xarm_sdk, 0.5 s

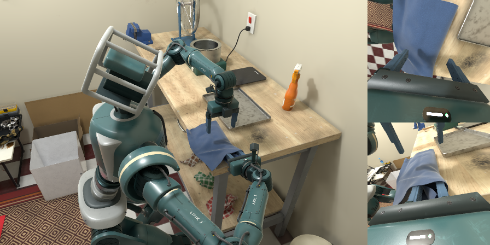R 393 -108 905, 1 97 -26, 100 -1 0, 32. L 387 -18 966, -1 0 -100, 100 0 -1, 98. Base. Camera -39 -773 1647, 27 75 -61, 94 -34 -1
right.set_servo_cartesian([393.1, -107.8, 905.2, 179.7, -75.0, 90.0])
right.set_gripper_position(244)
left.set_servo_cartesian([387.4, -18.3, 965.8, -179.6, 0.2, 90.1])
left.set_gripper_position(758)
base.move(0.0, 0.0, 0.0)

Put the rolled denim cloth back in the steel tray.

right.set_servo_cartesian([393.2, -107.7, 905.1, 179.6, -75.0, 90.0])
right.set_gripper_position(240)
left.set_servo_cartesian([387.3, -18.3, 945.6, -179.7, 0.2, 90.1])
base.move(0.1, -0.1, 0.0)
